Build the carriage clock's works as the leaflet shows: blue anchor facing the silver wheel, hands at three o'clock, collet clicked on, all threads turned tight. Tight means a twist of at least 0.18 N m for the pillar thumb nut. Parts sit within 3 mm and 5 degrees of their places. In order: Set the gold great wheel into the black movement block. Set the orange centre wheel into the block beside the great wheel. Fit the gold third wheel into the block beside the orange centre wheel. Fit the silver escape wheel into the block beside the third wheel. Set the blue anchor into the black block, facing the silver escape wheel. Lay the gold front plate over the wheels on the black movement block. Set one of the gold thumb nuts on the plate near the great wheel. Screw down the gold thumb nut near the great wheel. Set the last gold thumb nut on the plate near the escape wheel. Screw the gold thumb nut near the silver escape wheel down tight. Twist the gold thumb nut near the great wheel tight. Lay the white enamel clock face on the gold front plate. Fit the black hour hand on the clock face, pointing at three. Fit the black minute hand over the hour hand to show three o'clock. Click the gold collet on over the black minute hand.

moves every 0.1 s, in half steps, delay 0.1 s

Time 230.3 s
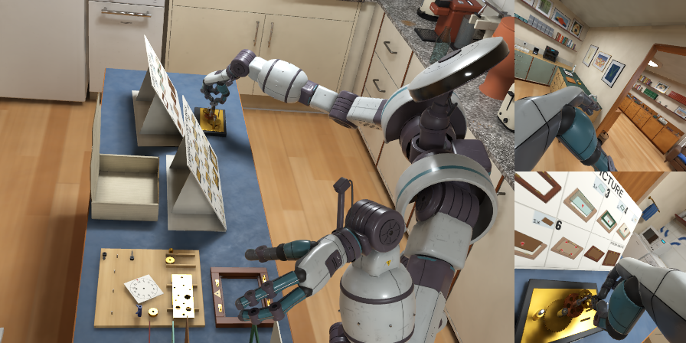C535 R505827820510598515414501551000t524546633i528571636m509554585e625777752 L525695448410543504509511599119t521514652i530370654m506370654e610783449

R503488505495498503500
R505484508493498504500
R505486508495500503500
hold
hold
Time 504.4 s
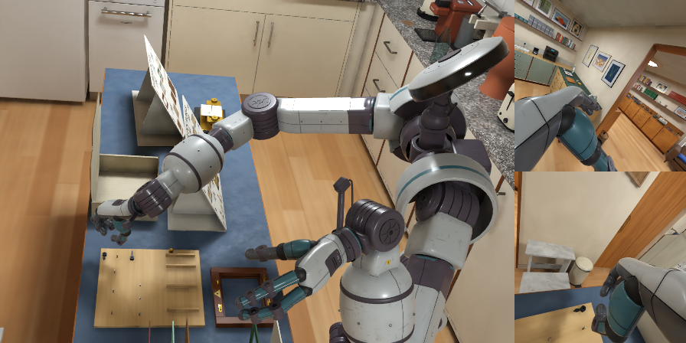C535 R438832608493600504416492554007t524538633i526577635m508554593e540750675 L525695448410543504509511599119t521514652i530370654m506370654e610783449

hold
hold
R500500500e493478497
Re488456493
Re486446490
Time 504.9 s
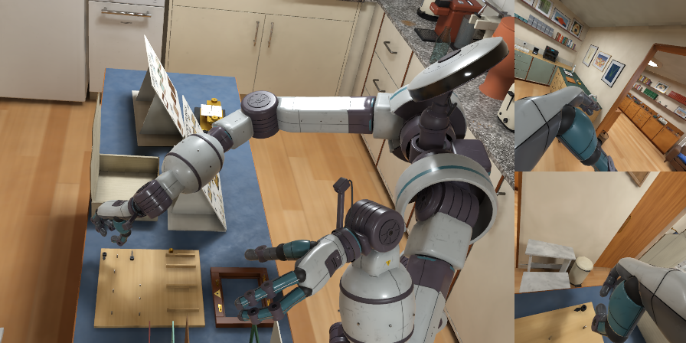C535 R438832608493600504416492554007t524538633i526577635m508554593e540748675 L525695448410543504509511599119t521514652i530370654m506370654e610783449

Re487446487
Re488446484
Re489448483
hold
hold
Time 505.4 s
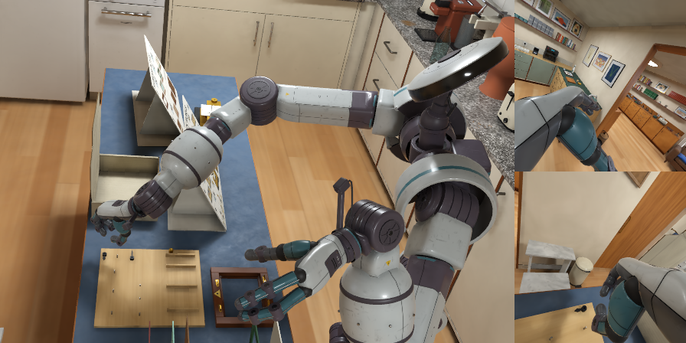C535 R438832608493600504416492554007t524538633i526577635m508554593e536734671 L525695448410543504509511599119t521514652i530370654m506370654e610783449

R500500500
hold
hold
R492522488500502500500e498512475
R485542476e497528454
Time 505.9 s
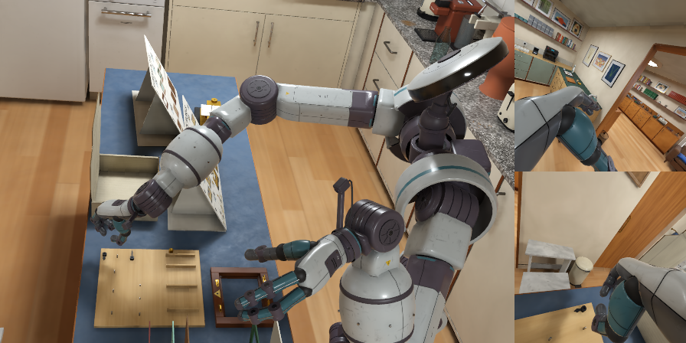C535 R438832608493600504416492554007t524538633i526577635m508554593e536733671 L525695448410543504509511599119t521514652i530370654m506370654e610783449

R487552475500502500500e500538455
R490546488e502534470
R495538496498502501500e503526482
R500532500
R501518502
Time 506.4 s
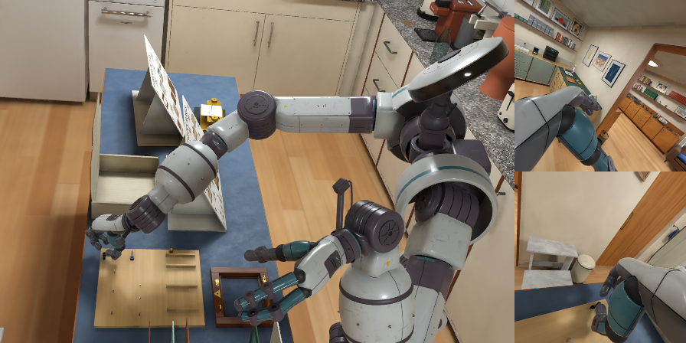C535 R435844604494600504417493555007t524538633i526577635m508554593e536741662 L525695448410543504509511599119t521514652i530370654m506370654e610783449

hold
hold
hold
R502502499t500501500i500499500
R503500498t500504500i500496500
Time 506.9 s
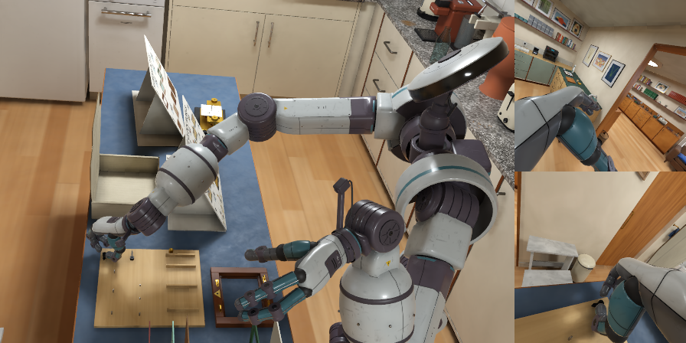C535 R435845604493600504417492555007t524538633i526577635m508554593e536743661 L525695448410543504509511599119t521514652i530370654m506370654e610783449

hold
Rt500504500i500495500
Rt500503500i501495500
Rt500503500i501495500
Rt500503500i501495500
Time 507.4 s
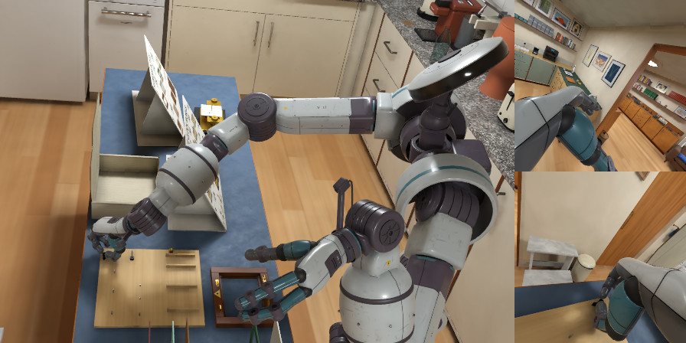C535 R436845604493600504417492555000t524544633i527571635m508554593e536743661 L525695448410543504509511599119t521514652i530370654m506370654e610783449

Rt500503500i500495500
Rt500504500
Rt500500499i500500499
Rt500501499i500499499m500500497
Rt500501499i500498499m501500496
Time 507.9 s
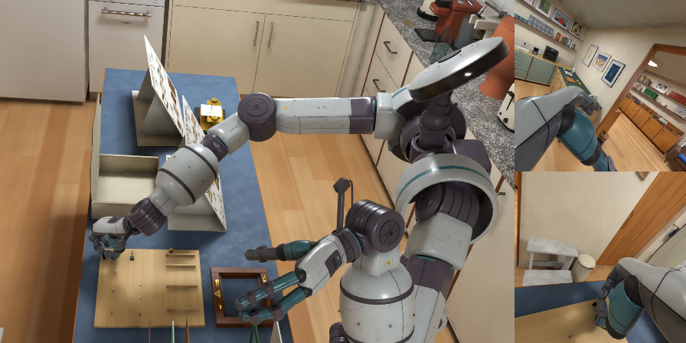C535 R436845604493600503417492555000t524547633i528567635m508554593e536743661 L525695448410543504509511599119t521514652i530370654m506370654e610783449

hold
Rm500500496
Ri500499500
Rm500500497
Ri500501500m500500499
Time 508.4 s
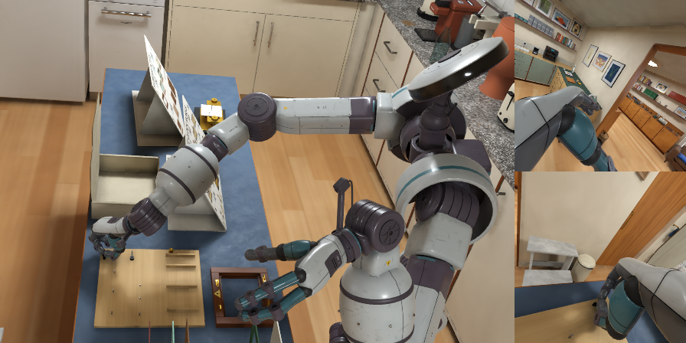C535 R436845604493600504417492555000t524547633i528565635m509554586e536743661 L525695448410543504509511599119t521514652i530370654m506370654e610783449

Rt500497500i499506500m500500502
Rt500493501i498511501
Rt500492501i498511501m500500503
Rm500500503
Ri500503500
Rm500500503
